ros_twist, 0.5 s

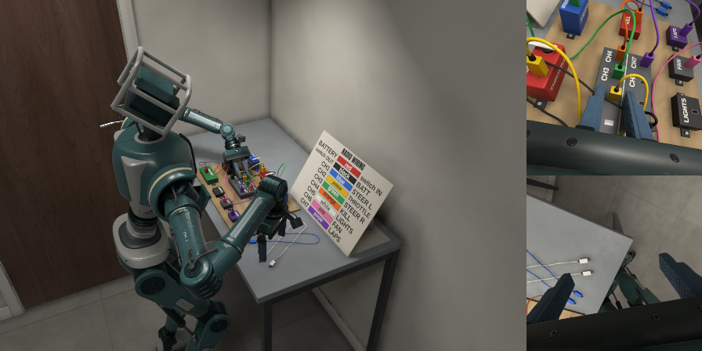R 260 -417 205, -1 1 -100, -81 -58 0, 110. L 409 152 54, 0 -79 -61, -100 0 1, 25. Base. Camera -169 -1259 1109, 35 74 -57, 90 -43 -1

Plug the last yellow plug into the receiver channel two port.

right_twist: {linear: {x: 0.000, y: 0.000, z: 0.000}, angular: {x: 0.00, y: 0.00, z: 0.00}}
right_gripper: {position: 0.110}
left_twist: {linear: {x: 0.000, y: 0.057, z: 0.036}, angular: {x: 0.00, y: 0.00, z: 0.00}}
left_gripper: {position: 0.025}
cmd_vel: {linear: {x: 0.000, y: 0.000}, angular: {z: 0.000}}
